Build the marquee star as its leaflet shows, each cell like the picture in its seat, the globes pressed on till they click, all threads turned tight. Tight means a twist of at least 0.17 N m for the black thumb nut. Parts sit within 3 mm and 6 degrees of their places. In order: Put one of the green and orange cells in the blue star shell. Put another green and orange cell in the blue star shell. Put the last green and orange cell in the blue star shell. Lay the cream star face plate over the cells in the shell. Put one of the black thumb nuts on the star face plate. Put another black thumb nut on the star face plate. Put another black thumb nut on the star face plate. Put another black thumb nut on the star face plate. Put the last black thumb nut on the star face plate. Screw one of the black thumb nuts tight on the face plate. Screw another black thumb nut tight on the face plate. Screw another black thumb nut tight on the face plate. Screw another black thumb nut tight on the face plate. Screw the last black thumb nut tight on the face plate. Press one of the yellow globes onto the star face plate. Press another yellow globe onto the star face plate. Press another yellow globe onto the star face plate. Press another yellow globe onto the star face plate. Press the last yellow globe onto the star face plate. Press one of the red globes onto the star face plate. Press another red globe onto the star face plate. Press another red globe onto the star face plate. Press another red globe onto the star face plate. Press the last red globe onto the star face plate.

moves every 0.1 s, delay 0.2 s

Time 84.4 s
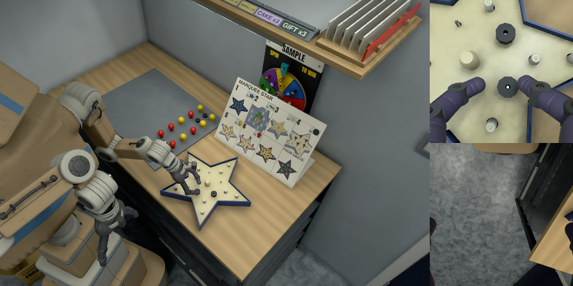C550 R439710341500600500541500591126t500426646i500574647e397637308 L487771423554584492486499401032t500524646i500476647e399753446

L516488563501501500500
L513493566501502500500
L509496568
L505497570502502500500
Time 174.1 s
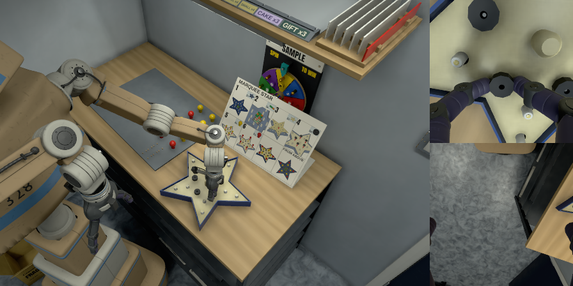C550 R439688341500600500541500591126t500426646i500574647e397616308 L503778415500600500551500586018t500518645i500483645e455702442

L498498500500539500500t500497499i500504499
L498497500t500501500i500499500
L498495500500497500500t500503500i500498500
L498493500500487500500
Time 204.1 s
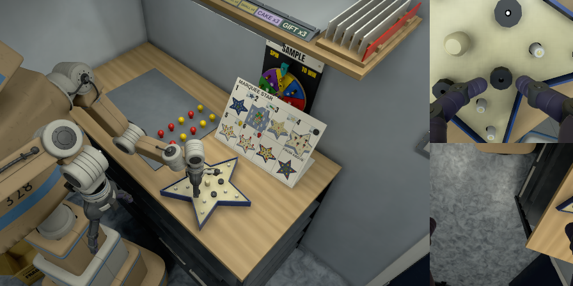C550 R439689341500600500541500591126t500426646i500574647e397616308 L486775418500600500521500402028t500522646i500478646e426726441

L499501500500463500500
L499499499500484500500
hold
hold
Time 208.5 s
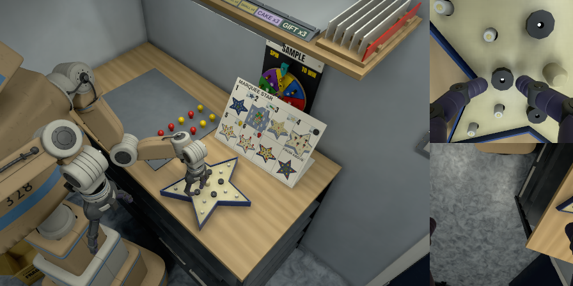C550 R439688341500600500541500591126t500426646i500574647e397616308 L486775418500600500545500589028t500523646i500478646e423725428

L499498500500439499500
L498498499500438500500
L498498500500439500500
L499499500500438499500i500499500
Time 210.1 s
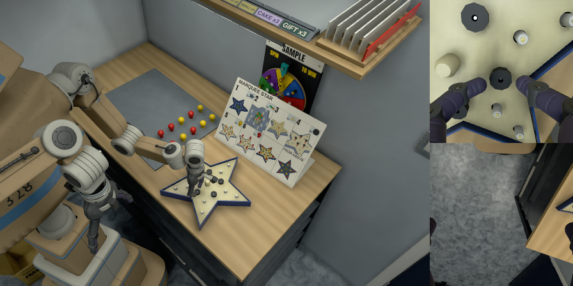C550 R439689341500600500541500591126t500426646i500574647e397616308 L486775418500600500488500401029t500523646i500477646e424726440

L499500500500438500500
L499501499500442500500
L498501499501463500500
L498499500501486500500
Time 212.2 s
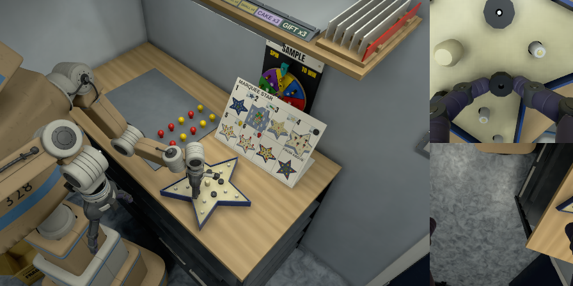C550 R439688341500600500541500591126t500426646i500574647e397616308 L486778418500600500467500406020t500518645i500482646e423727439

L498499500500562500500
L498499500500563500500
L498499499500562500500
L499500499500563500500
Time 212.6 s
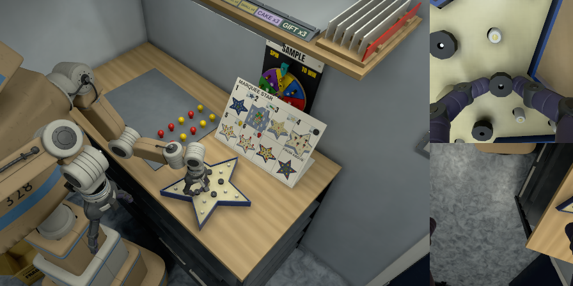C550 R439689341500600500541500591126t500426646i500574647e397616308 L486778418500600500403500477019t500518645i500482646e421728437

L499499499500563500500
L498499499500563500500
L499500500500562500500
L499500500500562501500
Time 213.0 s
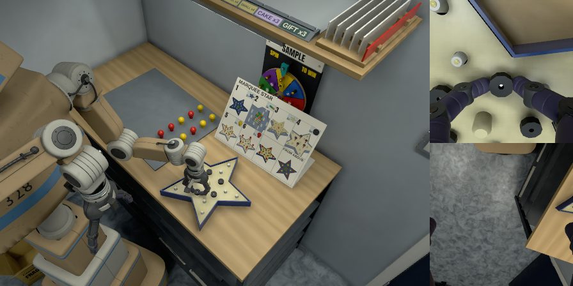C550 R439688341500600500541500591126t500426646i500574647e397616308 L486778418501600500415500553019t500518645i500482646e420727434

L498500499501564501500
L498500499501563500500
L498500499500562500500
L498500500500562500500
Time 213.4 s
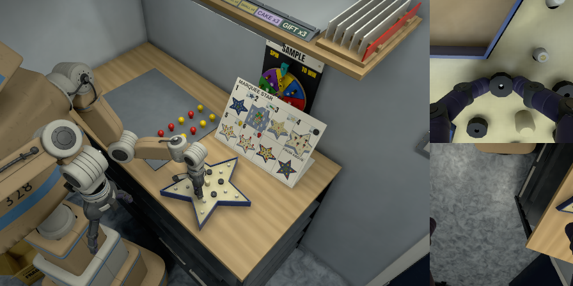C550 R439689341500600500541500591126t500426646i500574647e397616308 L486778418500600500498500600019t500518645i500483646e422726432

L498500500500563500500
L498500499501562501500
L498500499501562501500
L498499500500559500500t500492498i500511496
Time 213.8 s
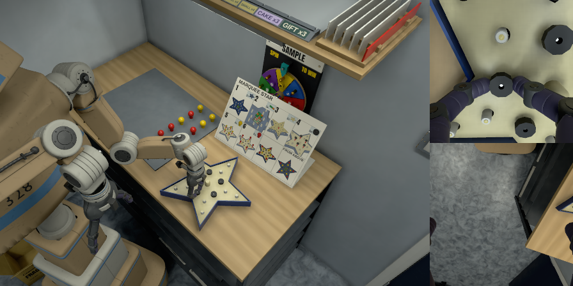C550 R439689341500600500541500591126t500426646i500574647e397616308 L486778418501600500569500572019t500518645i500483646e425725429

L498499500500538500500t500497499i500504499
L498498499t500501500i500499500
L498496499500498501500t500503500i500497500
L499494500500487500500
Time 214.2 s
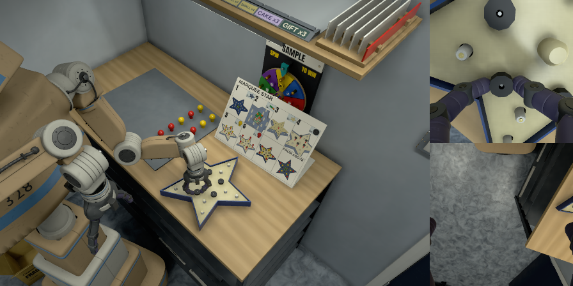C550 R439689341500600500541500591126t500426646i500574647e397616308 L486778418501600500599499514020t500519646i500482646e427723427

L499491500500468500500
L498489500500450500500
L498492499500440500500
L499496499500437500500t500501500i500499500
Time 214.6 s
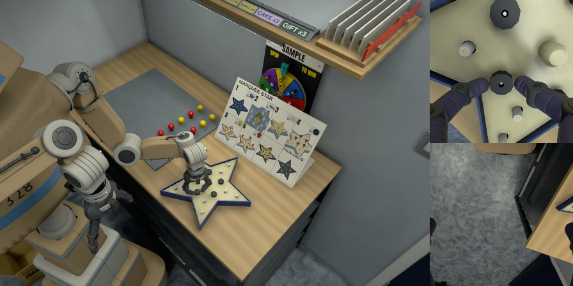C550 R439688341500600500541500591126t500426646i500574647e397616308 L486776418500600500586500551025t500521646i500480646e425724426

L499498500500437500500
L499498500500440499500
L499498500500438499500i500499500
L498498500500438500500
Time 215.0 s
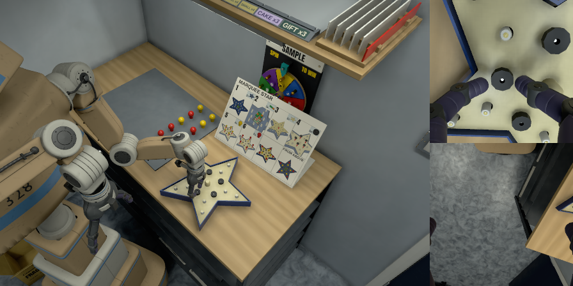C550 R439688341500600500541500591126t500426646i500574647e397616308 L486775418500600500526500597027t500522646i500479646e422726429

L498499500500438500500
L499499500500438500500
L499498499500438499500
L499498499500438499500
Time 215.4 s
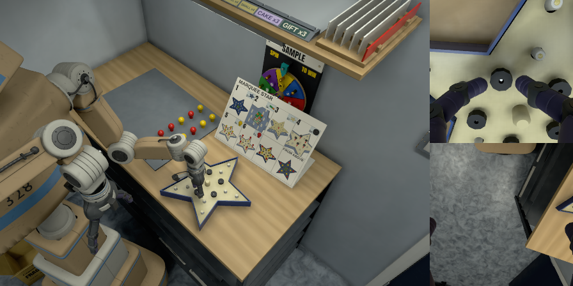C550 R439688341500600500541500591126t500426646i500574647e397616308 L486775418500600500442500582028t500522646i500478646e421727433

L498499500500439500500
L498498500500439500500
L499498500500439499500
L499498499500439499500
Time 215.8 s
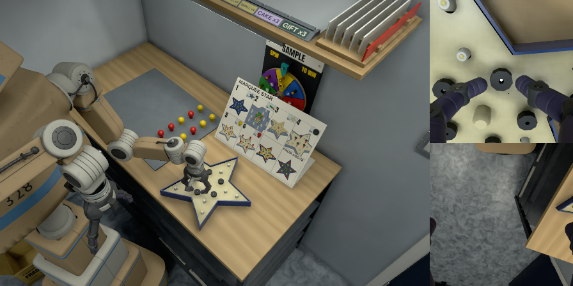C550 R439689341500600500541500591126t500426646i500574647e397616308 L486775418500600500400500496028t500522646i500478646e421727436

L499498500500438499500
L498498499500438500500
L499498500500439500500
L499499499500438500500
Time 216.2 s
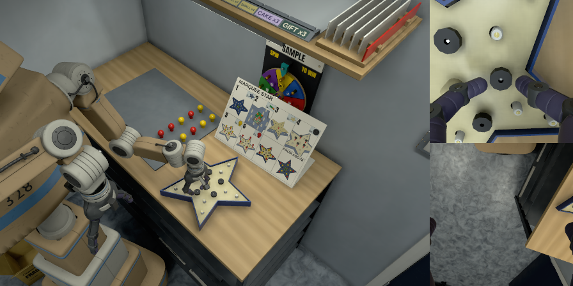C550 R439689341500600500541500591126t500426646i500574647e397616308 L486775418500600500438500421028t500522646i500478646e423727439

L499499500500439499500
L498499499500438499500
L498500500500438500500
L498501499500443500500
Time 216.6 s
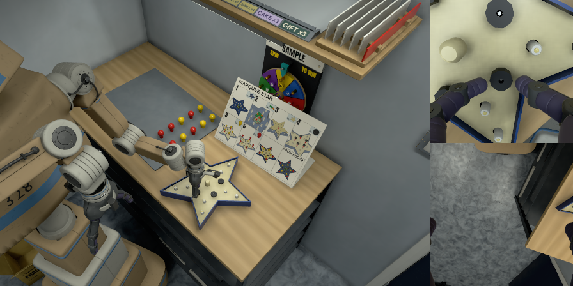C550 R439689341500600500541500591126t500426646i500574647e397616308 L486775418500600500511500401028t500522646i500478646e426726441

L499501499500462500500
L499499500500484500500
hold
L498498500
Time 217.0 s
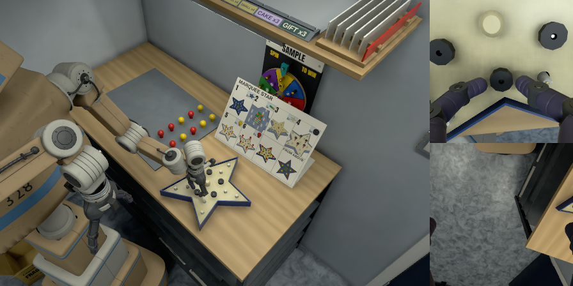C550 R439689341500600500541500591126t500426646i500574647e397616308 L486776418500600500570500428028t500522646i500478646e428725441

hold
L498501499
L498504499t500496500i500504500
L498504500
Lt500496500
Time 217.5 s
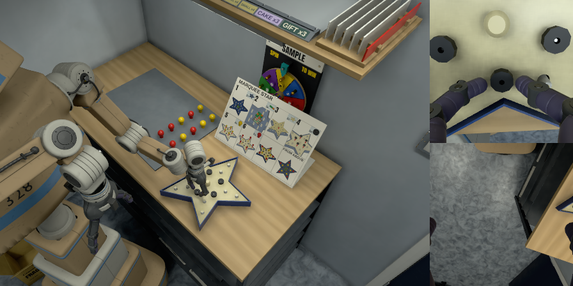C550 R439688341500600500541500591126t500426646i500574647e397616308 L486777418500600500570500428028t500522646i500478646e427725441

L499499500t500501500i500504500
L499500500500504500500i500504500
L499500500500523500500t500499500i500499500
L498500499500544500500t500494499i500505498
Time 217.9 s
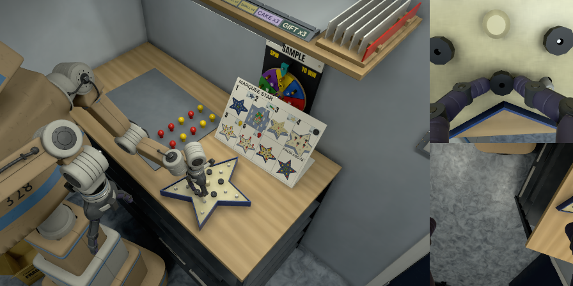C550 R439689341500600500541500591126t500426646i500574647e397616308 L486778418500600500569500428022t500520646i500482646e427725440

L498500499500556499500t500490497i500511496
L498500500500560500500t500489496i500516494
L498500500500559500500i500516494
L498500500500559500500i500516494
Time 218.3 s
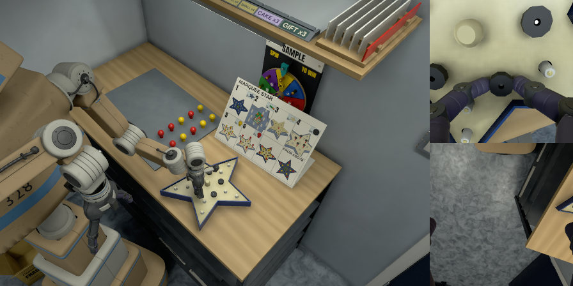C550 R439689341500600500541500591126t500426646i500574647e397616308 L486778418500600500516500401019t500518646i500482646e424727439

L498500500500558500500i500515495
L498500499500558500500i500515494
L498500500500558500500i500515495
L498500500500558500500
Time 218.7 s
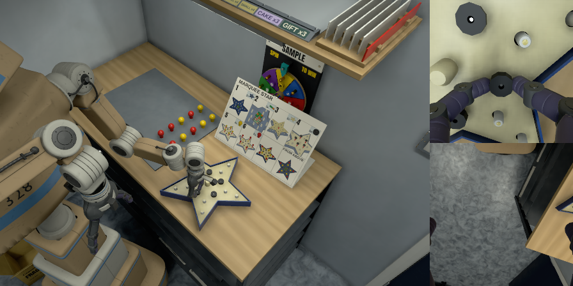C550 R439688341500600500541500591126t500426646i500574647e397616308 L486778418500600500437500422018t500518645i500483646e422727438

L498500499500558500500
L498500500500559500500
L498500500500558500500
L498500499500558500500
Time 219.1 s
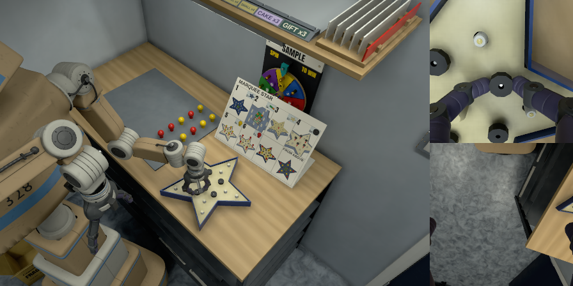C550 R439689341500600500541500591126t500426646i500574647e397616308 L486778418500600500400500493018t500518645i500483646e421728436

L498500499501558500500
L498500500501555500500
L498500500500536500500
hold
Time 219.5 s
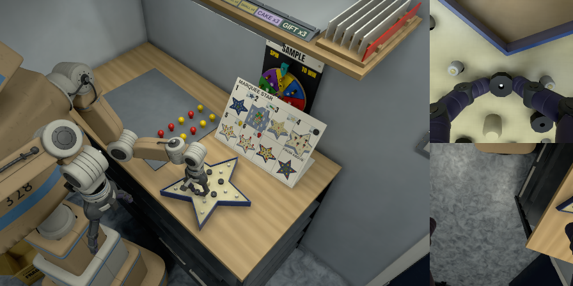C550 R439689341500600500541500591126t500426646i500574647e397616308 L486778418501600500426500568018t500518645i500483646e421727434

hold
hold
L498500500500522500500t500482492i500528486
L498501500501544500500t500471484i500542473
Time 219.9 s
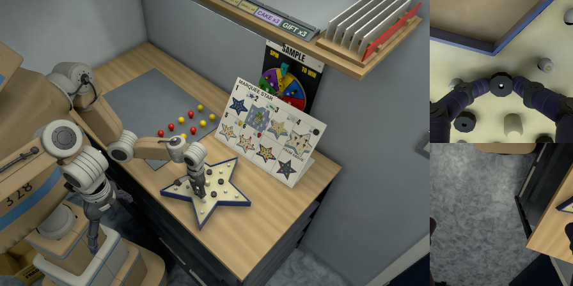C550 R439689341500600500541500591126t500426646i500574647e397616308 L486778418501600500443500582018t500518645i500483646e421727433

L498501500501555500500t500467481i500547467
L498501499500555501500
L498501500500555501500
L498501500500556500500
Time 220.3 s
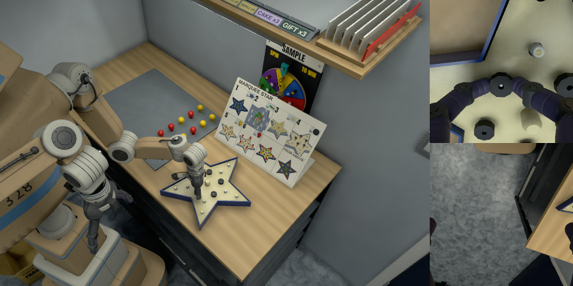C550 R439688341500600500541500591126t500426646i500574647e397616308 L486778418501600500498500600016t500516645i500484645e422726431

L498501500500557500500i500545468
L498501500500556500500
L498501500501548500500
L498501500501539500500
